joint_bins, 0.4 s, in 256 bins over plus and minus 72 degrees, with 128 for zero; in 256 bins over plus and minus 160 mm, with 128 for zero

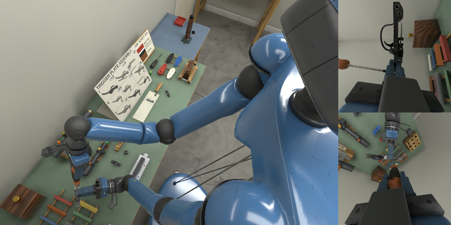R joints -36 40 79 18 -104 165, 539 193 364, 2 38 -93, -84 50 19, 33. L joints -20 10 40 -121 -75 33, 553 244 171, 76 61 22, 1 32 -95, 7. Torso joints 840. Base. Camera 219 300 1150, 12 -54 -84, -92 -39 12

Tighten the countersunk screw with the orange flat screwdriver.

129 130 124 131 128 67 63 130 122 138 124 137 126 0 128 128 128 128
